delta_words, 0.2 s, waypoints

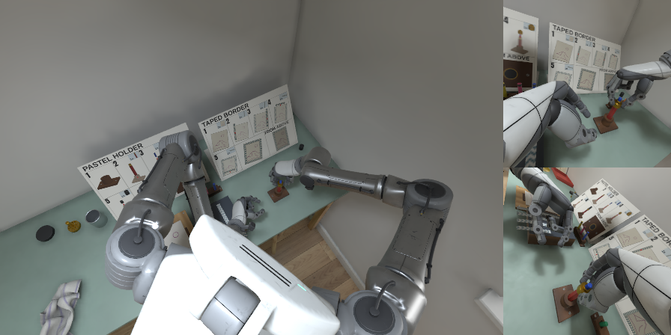R 119 1028 482, 1 100 -1, -96 1 27, 15, tips 16 35 134, 26 67 135, 6 65 134, -11 45 62. L 30 1027 380, 70 64 31, 41 0 -91, 13, tips 15 -30 134, 17 -71 136, 7 -47 80, -11 -43 71. Base. Camera 1139, 0 88 47, 100 0 0

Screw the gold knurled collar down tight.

R left 1 near 1 cw 20 close 15t503528489i497487496m500489495r500501499 L right 0 tipaway 0 close 1t500500500i500500500m500501499r500500500 B500500500
